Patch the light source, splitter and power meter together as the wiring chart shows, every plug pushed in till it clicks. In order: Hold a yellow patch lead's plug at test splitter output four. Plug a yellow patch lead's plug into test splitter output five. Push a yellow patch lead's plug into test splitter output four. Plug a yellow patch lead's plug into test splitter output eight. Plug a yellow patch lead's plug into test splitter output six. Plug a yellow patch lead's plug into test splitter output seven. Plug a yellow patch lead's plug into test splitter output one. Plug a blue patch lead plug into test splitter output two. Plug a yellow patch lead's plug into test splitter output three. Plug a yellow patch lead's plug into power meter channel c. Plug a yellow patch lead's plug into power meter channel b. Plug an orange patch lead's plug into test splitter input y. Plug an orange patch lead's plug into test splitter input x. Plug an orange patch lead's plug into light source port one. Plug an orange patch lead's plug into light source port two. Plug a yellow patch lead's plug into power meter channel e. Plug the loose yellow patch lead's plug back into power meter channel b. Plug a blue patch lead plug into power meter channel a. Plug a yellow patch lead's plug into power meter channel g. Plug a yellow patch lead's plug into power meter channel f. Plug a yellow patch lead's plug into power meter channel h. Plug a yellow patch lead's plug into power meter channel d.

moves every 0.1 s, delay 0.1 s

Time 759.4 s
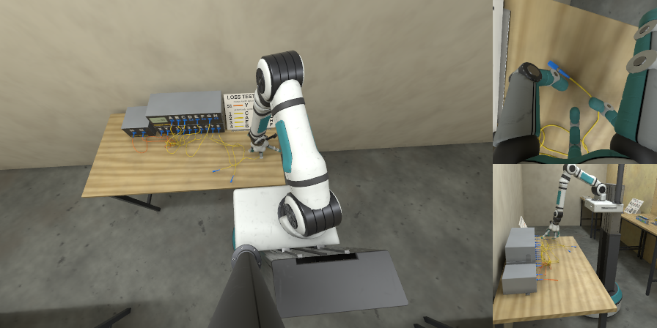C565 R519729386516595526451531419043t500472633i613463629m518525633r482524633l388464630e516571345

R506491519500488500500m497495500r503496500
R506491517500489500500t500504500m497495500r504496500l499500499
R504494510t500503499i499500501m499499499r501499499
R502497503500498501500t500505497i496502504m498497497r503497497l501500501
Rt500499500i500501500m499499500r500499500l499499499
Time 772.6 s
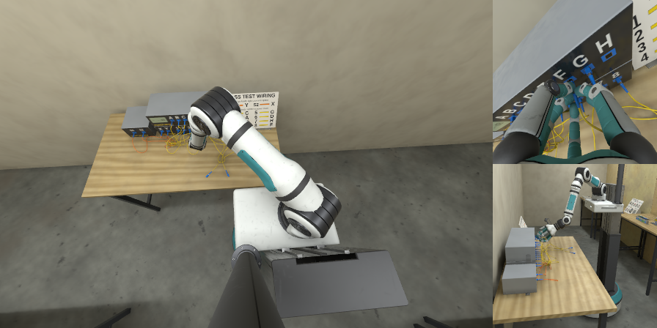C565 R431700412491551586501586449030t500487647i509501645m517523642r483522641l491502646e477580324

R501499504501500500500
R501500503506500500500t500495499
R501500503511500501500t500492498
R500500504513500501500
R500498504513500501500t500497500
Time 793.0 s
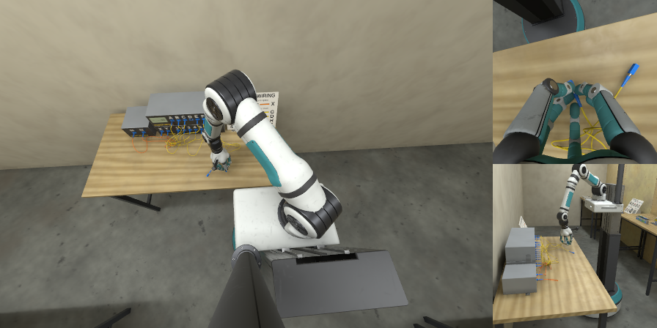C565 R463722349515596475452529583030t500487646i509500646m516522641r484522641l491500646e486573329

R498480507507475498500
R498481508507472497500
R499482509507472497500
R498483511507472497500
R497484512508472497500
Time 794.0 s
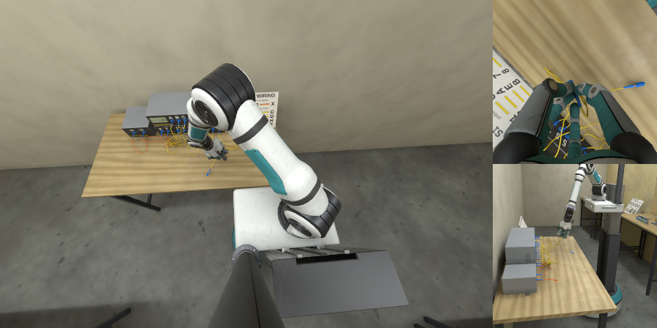C565 R459705365528593523404527511030t500487646i509500646m516522641r484522641l491500646e484561316

R496491520506472493500
R496491520506473493500
R497492520506473492500
R497491522506473491500
R497491522506473491500
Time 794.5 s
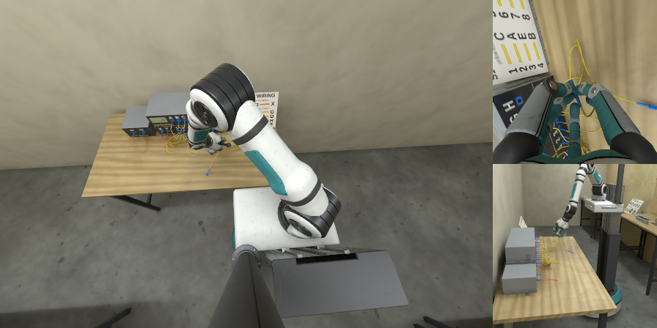C565 R457701378523586546416541465030t500487646i509500646m516522641r484522641l491500646e484560315

R496491522506473491500
R497491522506473491500
R497491523506474490500
R496491524506474490500
R496492525507474489500
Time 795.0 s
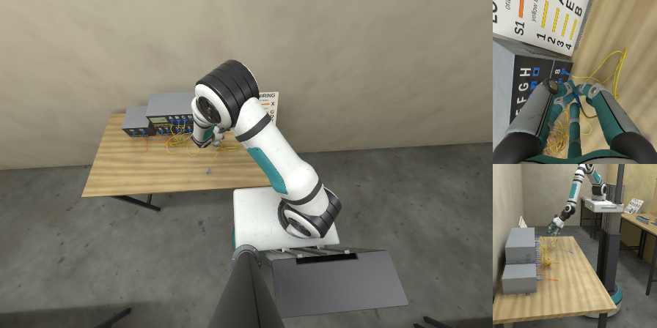C565 R454697391510577563451559436030t500487646i509500646m516522641r484522641l491500646e486560317

R497493525507474489500
R496498526506474488500
R496503526506476488500
R496509522504484492500
R497511518502493497500
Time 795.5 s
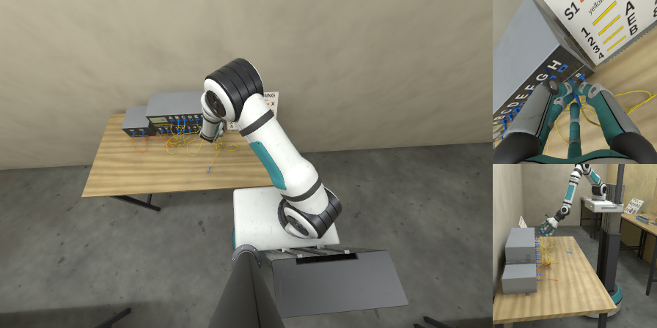C565 R451696406495570571498571430030t500487646i509500646m516522641r484522641l491500646e489563323

R499507510502497500500
hold
hold
hold
hold
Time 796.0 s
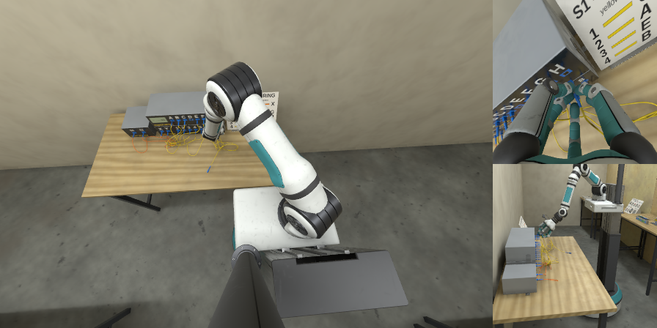C565 R450699409492568573502573431030t500487646i509500646m516522641r484522641l491500646e488567327

hold
hold
hold
hold
hold
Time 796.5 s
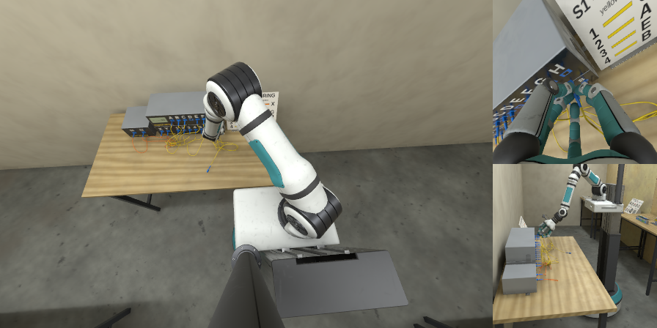C565 R450699409492568573501573431030t500487646i509500646m516522641r484522641l491500646e488567327

R501499500500500499500
R500499505502500494500
R499499510504499490500
R499499509503499492500
R501499505
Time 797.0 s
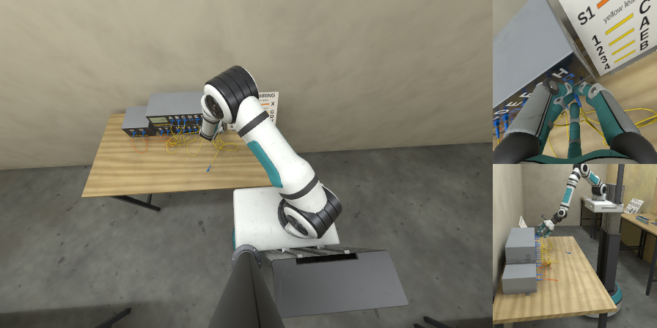C565 R450699413498567575509574434030t500487646i509500646m516522641r484522641l491500646e487569327

R502499503
R502499503501500501500
R501499503506500501500
R501499502511500501500
R501500501513499501500
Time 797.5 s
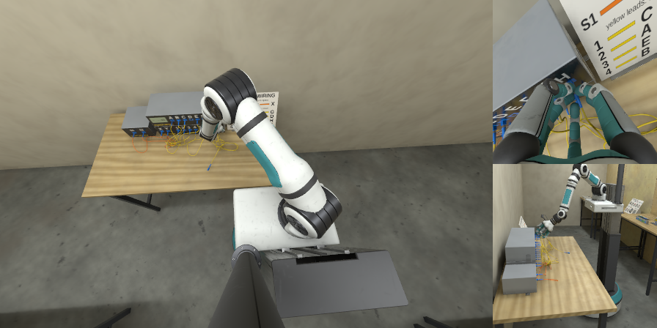C565 R450699415499562578510578438029t500488645i509501646m516522641r484522641l491501646e486571328

R501500501513499501500
R501500501514499501500t500495502
R500499502514499502500t500490503
R501499502514499502500
R501499502513499501500t500498500
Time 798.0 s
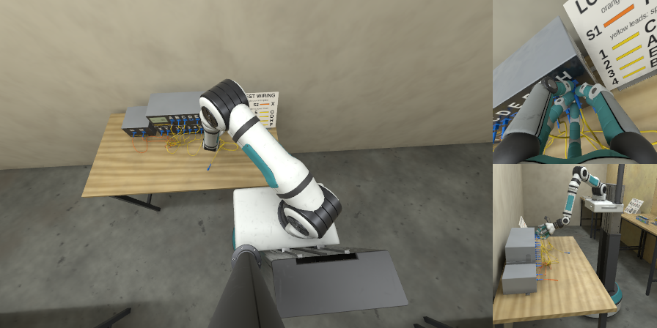C565 R450699415496542591509591459033t500482647i509502645m516522641r484522641l491502646e482579329

R500499502509499501500t500503499
hold
R501497502
hold
hold
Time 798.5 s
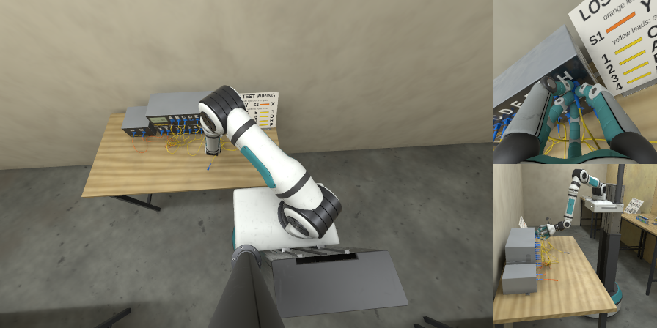C565 R450699415495533594509594468032t500483647i509502645m516522641r484522641l491502646e480584330

hold
hold
hold
Rt500509500m496495501r504495501
hold
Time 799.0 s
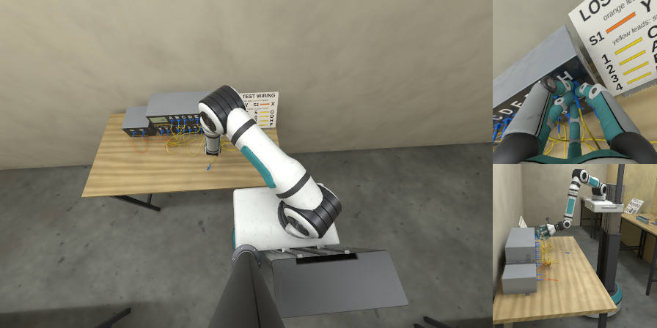C565 R450699415495533594509594468032t500484647i509502645m516522641r484522641l491502646e480584330

Rm496495501r504495501
Rt500503499m496495500r504495500
Rt500504498m496495500r504495500
Rt500506497m496495500r504495500
Rt500507497m497495500r504495500
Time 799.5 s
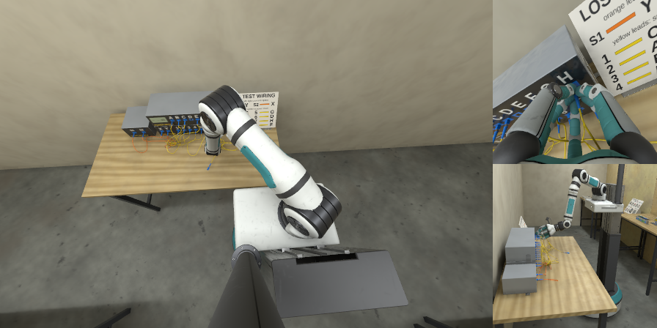C565 R450699415495533594509594468015t500491647i509502645m511515643r489515643l491502646e480584330

hold
hold
Rt500501499m497494500r503494500
Rt500501498
Rm497494500
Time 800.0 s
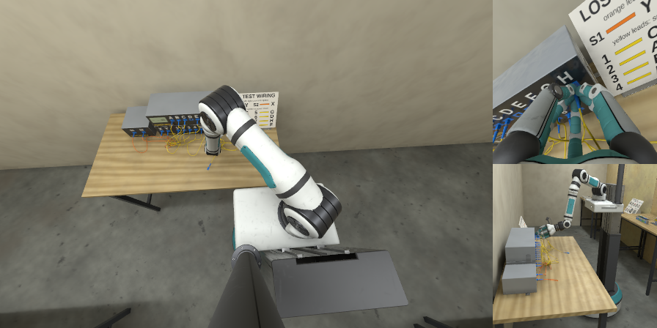C565 R450699415495533594509594468012t500491648i509501645m509514646r492514645l491501646e480584330

Rt500504496r502494499
Rt500506496m497494499r502494499l513499493
R500497505t500507496i488500493m497494499r502494499
R500496507
R500496508
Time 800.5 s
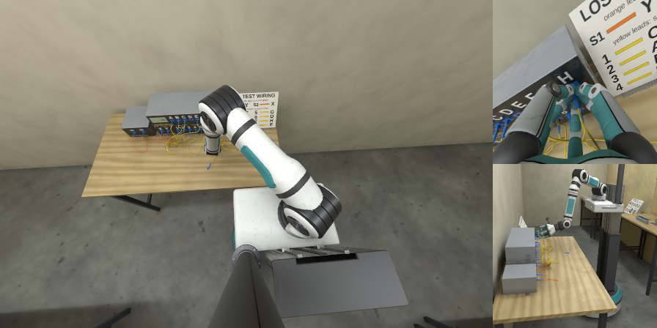C565 R450699416495533594509594468010t500491646i509501645m507513648r493513648l491501646e480584330

R500497509
hold
hold
hold
hold
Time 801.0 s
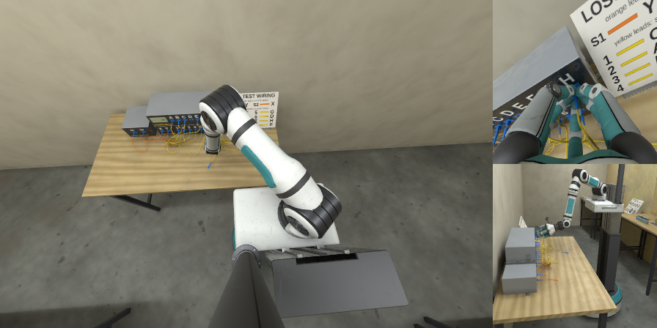C565 R450699417495533594509594468009t500492645i509502645m507514649r493513648l491501646e480584331

hold
hold
R501498504
hold
hold
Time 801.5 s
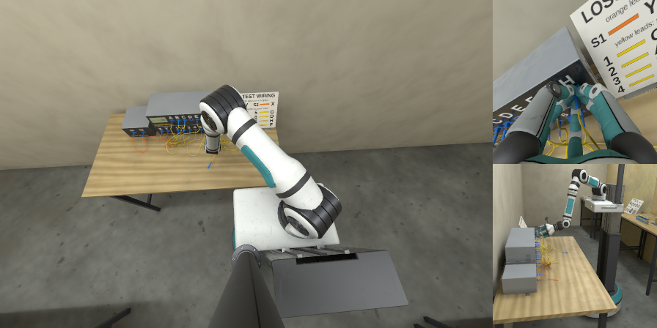C565 R449699417495533594509594468009t500492645i509502645m507514649r493513648l491501646e480584331

R501499505
R501499506
R501499506t500500502m498493498r502494499
R501499506t500499503
Rt500500502
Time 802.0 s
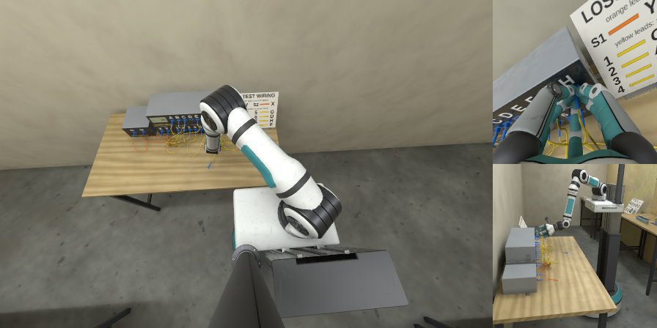C565 R449699418495533594509594468009t500493646i509502645m507514649r493513649l491501646e480584331

Rt500498503
Rt500497502r502494497
Rt500495502r503494497
hold
hold
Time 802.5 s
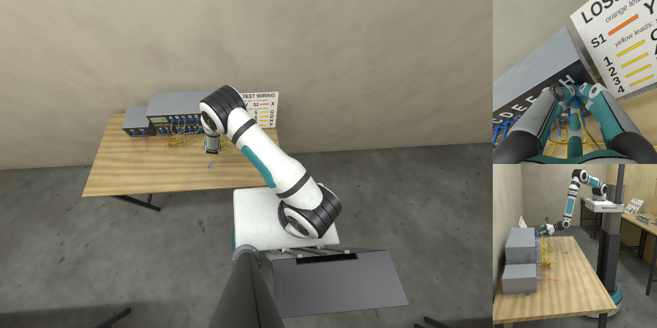C565 R449699418495532594509594468008t500493647i509502645m507513649r493511649l491501646e480584331

hold
R501499505t500499500
R501499502t500498499
R501499499
R502498497
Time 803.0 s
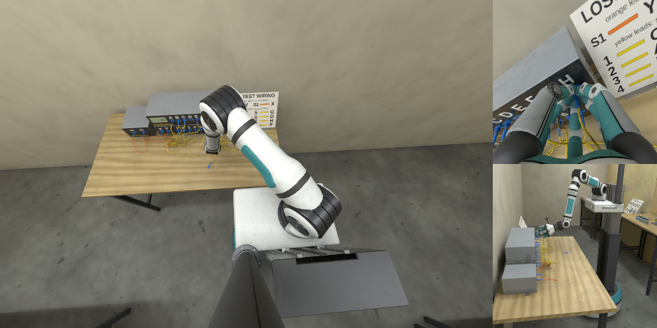C565 R450699417495533594509594468008t500491646i509501645m507513649r493511649l491500646e480584331

R502498497t500501500l513501493
Rt500503500
hold
hold
Rt500491500i506498501m505505501r496505501l494498501
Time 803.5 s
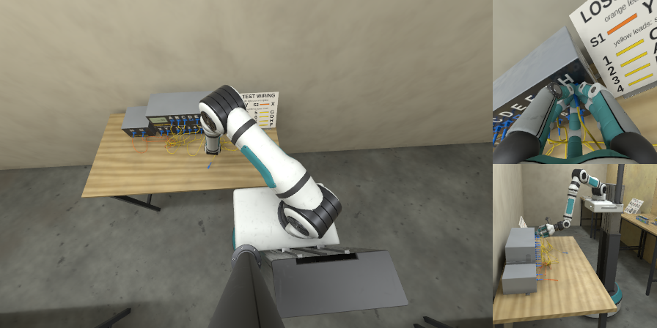C565 R450699416495532594509594468007t500491647i508499645m507512649r493510648l491499647e480584330

hold
Rt500491499i506498501r496505500l494498501
Rt500492499i506498500m504505500r496505500l494498500
Rt500496500i506498500m504505500r496505500l494498500
Rt500501501i506498500m504505500r496505500l494498500
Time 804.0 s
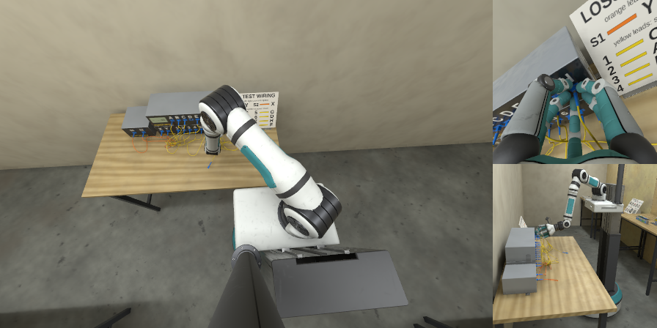C565 R450699416495532594509594468025t500479646i516497646m512517650r489516649l484497647e480584330

Rt500505501i506498500m504505500r496505500l496498500
Rt500508501m504505500r496505500
Rt500507500m504505499r496505499
Rt500501500i501499500m504505499r497505499
Rt500496500i500499500m504505499r497505499l500499500
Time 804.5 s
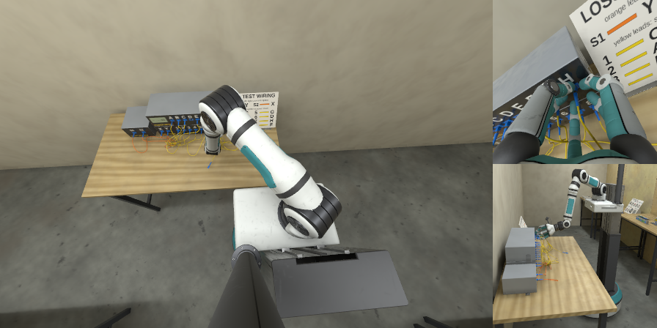C565 R450699416495532594509594468032t500487647i522495646m518525649r483523648l479495647e480584330

Rt500495500i499499501m504505499r497505499
R501497497i499499501m503505499r496506499l500499500
R501490487t500497499m502503498
R501483476t500499500
R501479470
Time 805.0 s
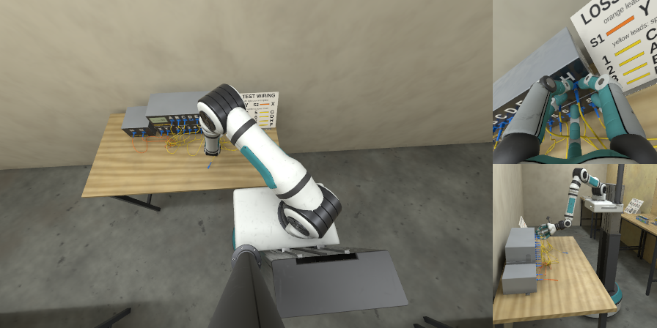C565 R450696412495532594509594468046t500482646i521494647m522531647r478530647l479494647e480582328

R502479469r499501500
R502480470
R502482471
R502487469496500499500
R503494467491500499500
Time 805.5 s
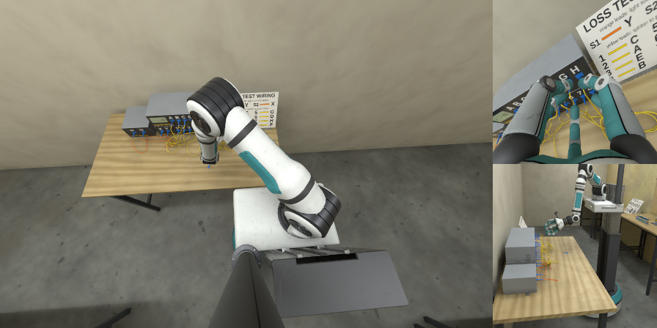C565 R450687396495533594509594467048t500482647i521493647m523531646r477531647l479494647e479570319

R503497466488500499500
R504498466488501499500l500499499
R503498466488501499500
R503499469489500500500
R502499481493500500500
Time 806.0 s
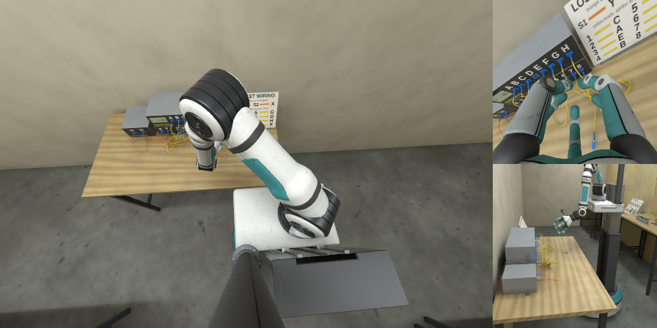C565 R451686378496552585510585448048t500482647i521493647m523531646r477531647l479493646e481558308

R501499493
hold
hold
hold
hold
R501501493498496497500t500480497i561480502m501501496r499502496l439480502
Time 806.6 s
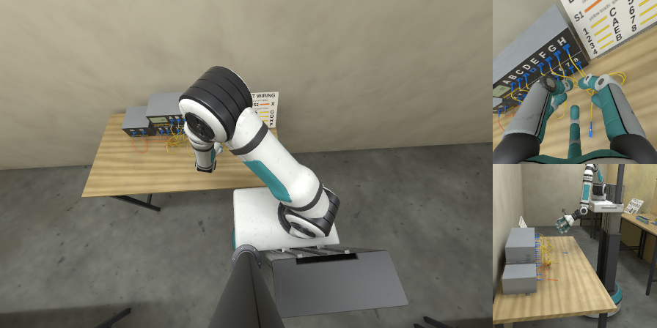C565 R451686375496556583510583445048t500482647i521493647m523531646r477531647l479493646e482555305

R500504487495491493500t500481492i592470482m499499492r501499492l408470483
R500505485492485489500t500490488m497496489r503496489
R500506485489481486500t500501489m495494490r505493490
R501506485488479485500t500507494m494492494r506492494
R500506485489478486500t500507497m494492497r506492497
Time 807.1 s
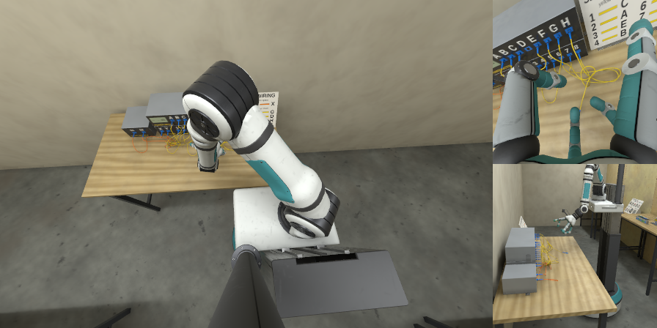C565 R450689369489566574534573440050t500467635i609465633m519527635r481527635l391464633e486551305

R500506485490477487500t500505499m497495499r504495499
R499507485490476488500t500504500m497496500r503496500
R498508487490476488500t500505500m497496500r503496500
R498510488490476489500t500506500
R497512490491475490500t500504498i499500501m498498498r502497498l501500500
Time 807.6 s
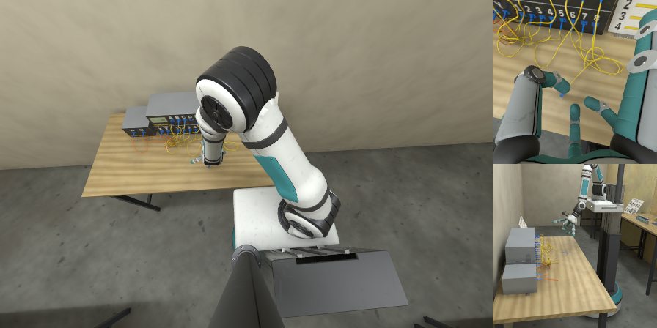C565 R449694361480583553574548453031t500476633i613464629m513519633r487518633l387463629e492547306

R497512492492475490500t500501500i500499500m500499500r501499500l500500499
R497513493492475491500t500501499i499500500m499499499r501499499l500500499
R496514494492474492500t500504498i497501503m498497498r502497498l502501502
R496515496492473493500t500501500i500501500m500500501r500499500l499500500
R495514497492473494500t500502499i499501501m499499499r501498499l500500501
